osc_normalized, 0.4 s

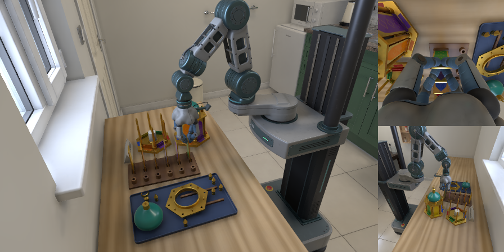R 472 -40 123, 0 0 -100, 74 67 0, 8, tips 0 -13 156, 13 0 157, 0 13 157, -13 0 157. Base. Camera 665 800 730, -20 -82 -54, -96 28 -7

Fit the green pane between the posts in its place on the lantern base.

[0.000, 0.000, 0.018, 0.000, 0.000, 0.000, 1.00, 0.000, 0.031, -0.022, -0.048, 0.000, -0.034, 0.000, -0.048, -0.033, 0.047, 0.000, -0.034, 0.000, 0.000, 0.000]
